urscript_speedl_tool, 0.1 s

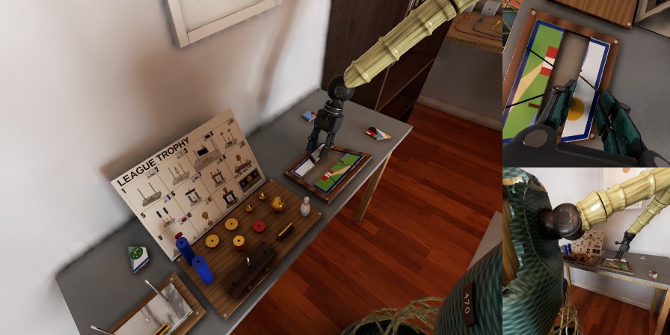R 197 701 713, -26 94 -23, -70 -2 71, 43. Camera 755, -6 74 67, 100 8 0

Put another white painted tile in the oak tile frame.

speedl(in_tool([0.013, -0.004, 0.020, 0.05, -0.03, 0.02]), a=5)
rq_move(178)
